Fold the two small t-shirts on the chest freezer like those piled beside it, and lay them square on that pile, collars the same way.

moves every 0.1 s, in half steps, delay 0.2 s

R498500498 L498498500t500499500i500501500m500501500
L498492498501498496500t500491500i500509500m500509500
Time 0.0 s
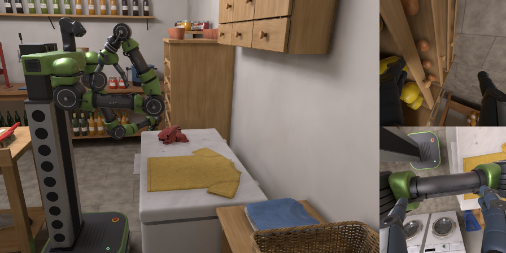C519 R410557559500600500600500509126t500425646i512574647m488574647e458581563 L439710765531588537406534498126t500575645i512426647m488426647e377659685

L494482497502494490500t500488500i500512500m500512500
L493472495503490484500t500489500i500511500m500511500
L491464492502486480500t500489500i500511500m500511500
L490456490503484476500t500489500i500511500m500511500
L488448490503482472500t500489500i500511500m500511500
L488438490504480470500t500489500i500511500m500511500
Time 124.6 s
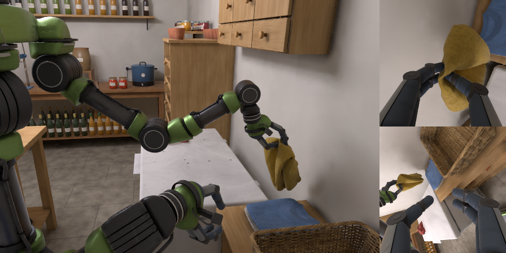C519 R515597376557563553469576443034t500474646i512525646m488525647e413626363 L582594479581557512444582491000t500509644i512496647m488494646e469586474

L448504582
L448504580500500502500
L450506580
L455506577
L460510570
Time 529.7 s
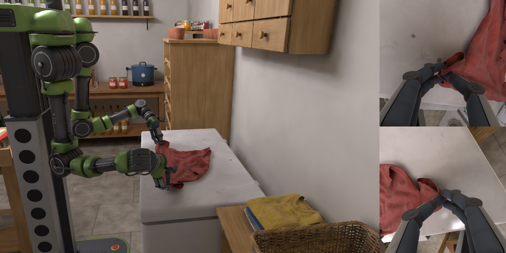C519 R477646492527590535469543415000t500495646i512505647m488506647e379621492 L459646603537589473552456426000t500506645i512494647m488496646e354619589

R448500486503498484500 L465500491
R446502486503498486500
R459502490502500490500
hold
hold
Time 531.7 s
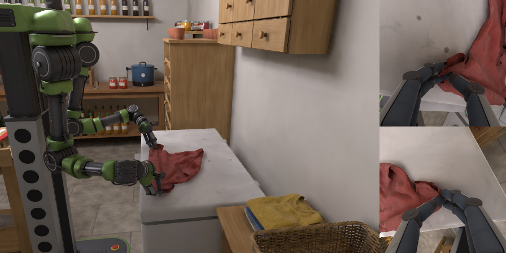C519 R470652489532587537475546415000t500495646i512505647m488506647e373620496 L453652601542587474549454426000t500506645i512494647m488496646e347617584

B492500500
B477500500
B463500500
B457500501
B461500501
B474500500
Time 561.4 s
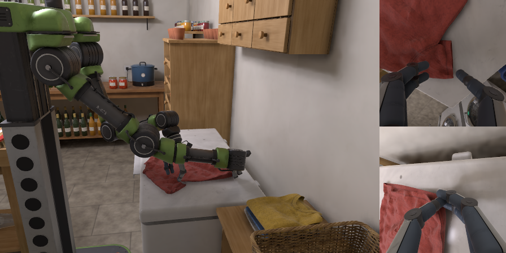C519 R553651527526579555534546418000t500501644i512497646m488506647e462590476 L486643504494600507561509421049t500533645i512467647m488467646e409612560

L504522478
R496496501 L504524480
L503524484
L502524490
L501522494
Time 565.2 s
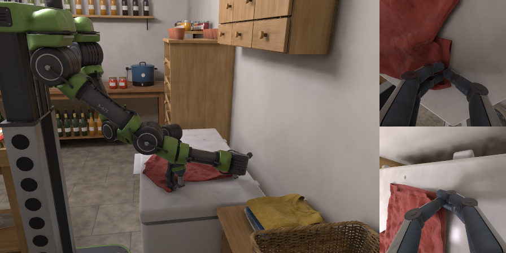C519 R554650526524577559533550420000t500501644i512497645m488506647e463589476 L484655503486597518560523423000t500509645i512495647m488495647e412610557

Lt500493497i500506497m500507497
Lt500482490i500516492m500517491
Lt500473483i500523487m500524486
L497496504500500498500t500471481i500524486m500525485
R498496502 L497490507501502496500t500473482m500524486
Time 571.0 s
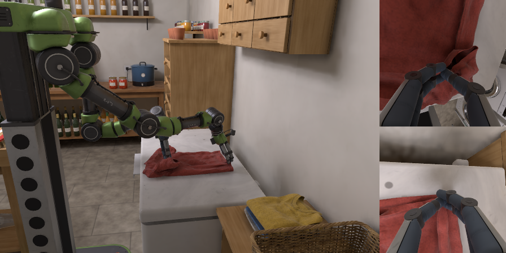C519 R550648554542586471514462409000t500501644i512497645m488506647e455588509 L475646554521590461519457412000t500505644i512497647m488499647e376621582

hold
hold
R498500502 L499500504500506498500
R497502504498498500500 L498502508501510496500
R497502506496498497500 L498504512502516492500
R497504506 L499504514502520490500
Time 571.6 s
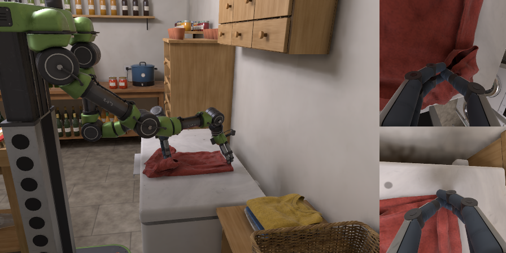C519 R550648554542586471514462409000t500501644i512497645m488506647e455588509 L475646554520590461518457411000t500505644i512497647m488498647e376621582

R495504507494500497500 L499506514502524488500
R495504507494500497500 L499506516502526488500
R496504509494500497500 L497508516502528488500
R497506507 L497508516503528486500
R497508507496500499500 L499510514502526488500
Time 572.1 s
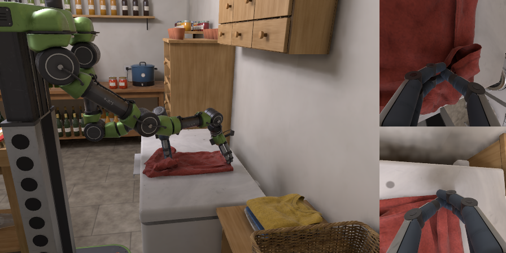C519 R550649556544584468514458410000t500501644i512497645m488506647e454586512 L475647558521589458499458409000t500505644i512498647m488498647e379621583

R497508507496500499500 L499510514502524488500
R497506506496500499500 L498510512504522491500
R497504506496498499500 L498510510504520491500
R495504505496498499500 L498508508504516491500
L499508506503514493500
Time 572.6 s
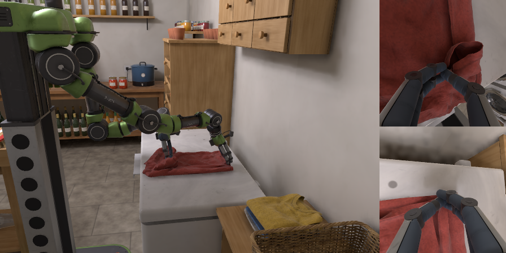C519 R550651557545583466514456411000t500501644i512497645m488506647e455584514 L475650561521588456480460410000t500505644i512498647m488498647e383621584

R496502501498500500500
hold
hold
hold
R498498498506500501500 L498500498506500501500t500475484m500523487
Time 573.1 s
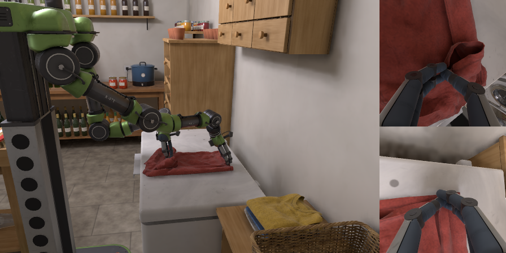C519 R549652558545582465514454412000t500501644i512497645m488506647e456583515 L475651562521588456473462411000t500505644i512498647m488498647e384621584

R498496498512500502500t500515490i500491493m500485492 L498500498510498500500t500483490i500513492m500514492
R498498498515500505500t500494498i500510499m500502497 L498500498516498501500t500503498i500494498m500494498
R498498498517500505500t500477501i500525502m500515500 L498500500518496501500t500519501i500482500m500483500
R498500500517502505500t500477502i500522502m500517501 L498502502518496503500t500522502i500483500m500477500
R497500504520502504500t500474503i500520503m500519501 L499502506518496503500t500521502i500480501m500479501
R497500507520502504500t500489501m500509500 L500502508518496503500t500509500i500489500m500489500
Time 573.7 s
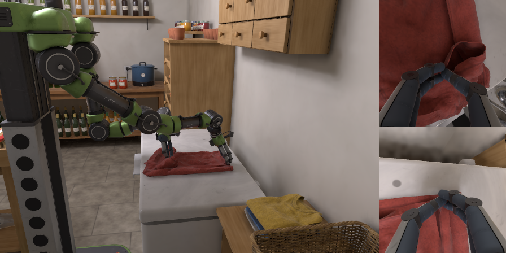C519 R550652558543585471515461409000t500496642i512504644m488509645e455585513 L475651562521591463475469408000t500509643i512493645m488493646e384621584

R497500507518500503500t500497500 L500502508520498502500t500502500i500494500
R497500507517500505500m500499500 L500502508520498504500
R497500507517500505500m500499500 L500502508518498501500
R497498507517500505500 L500500508518496503500
R497498507517500505500 L500498508518496503500
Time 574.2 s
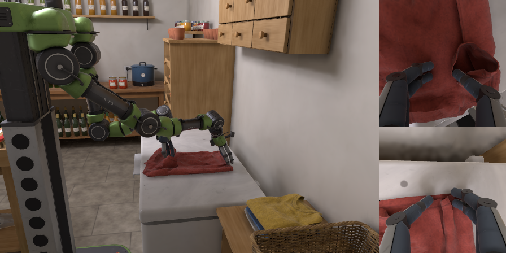C519 R549652560540590482515475404032t500474645i512523647m488524646e455587509 L475652564519595477478482404035t500527645i512475646m488475646e385621583

R497496507519500506500 L500496510520496504500
R497496507520502504500 L500496510520496502500
R497496506520502504500 L498496508518498501500
R497494506518500503500 L498494508518498501500
R497490504 L498486508512496500500
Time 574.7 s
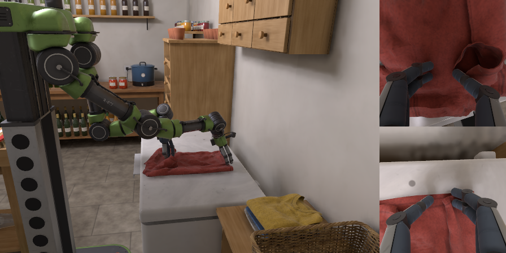C519 R549652562537593493515487402032t500475645i512524647m488524646e456588507 L475652566517598489480493402034t500526645i512475646m488475646e386621583

R497484506506500499500 L497478506507494497500
R497478504503500496500 L497468506503494493500
R495474505 L495462503502492490500
R493470503501500496500 L498456500502490492500
R494466499503500496500 L503454494503488494500
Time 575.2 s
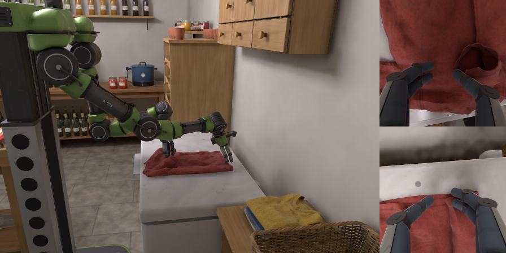C519 R549650564536593500515494401032t500475645i512524647m488524646e455589506 L475649568518598497483501401034t500526645i512475646m488475646e386621583

R493466497 L506454489505488497500
R491470492 L509456485504488499500
R489474492502500500500 L509462483502488498500
R489478492 L509468483502490500500
R491484494 L506478489
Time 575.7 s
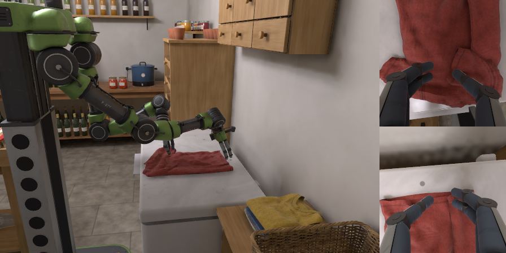C519 R548644564538593502515495401032t500475645i512524647m488524646e453592505 L476640567522597501491503400034t500526645i512475646m488475646e387620582

hold
hold
hold
hold
R492494490502502500500t500492500i500508499m500508500 L506498509t500507500i500493500m500493500
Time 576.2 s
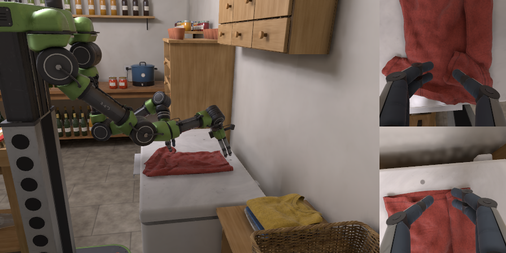C519 R547641563537593502515496401032t500475645i512524647m488524646e452593504 L478636565522598503495504400034t500526645i512475646m488475646e389620582

R483492482504504503500 L514496521498498500500
R474488475505504505500 L523494531496496501500
R469486470507506505500i500504500 L528492536496496501500
R464486467507506507500 L533492541496496501500
R460484466507508507500 L536494544495496503500
R453484467506508509500 L542494545495496503500
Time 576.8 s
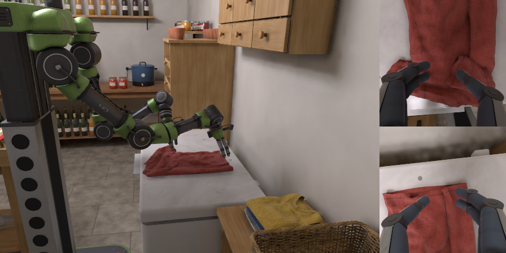C519 R543640559535594504513500401048t500467645i512531646m488532646e448598500 L482635570521598501497502400048t500533645i512469646m488468646e394619583

R447484468508508510500 L547494544493496503500
R442484471508510510500 L554494539493494503500
R438484474508510512500 L557496533493494503500
R428484480508512512500 L562498528493494503500
R421484485506514513500 L567500523
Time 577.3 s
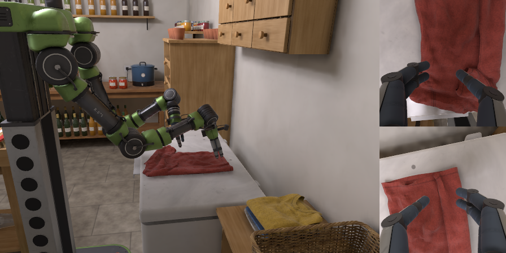C519 R533637553530595507506506400048t500467645i512532646m488532646e440605495 L492635579519598498500498400048t500533645i512468646m488468646e405617587

R413484487504516513500 L574500518496496501500
R409484489502516513500 L579502515498496502500
R407486488502518513500 L583504514498496502500
R404488490502518513500 L583506512498498502500
R408490491502518513500 L582508509497498504500
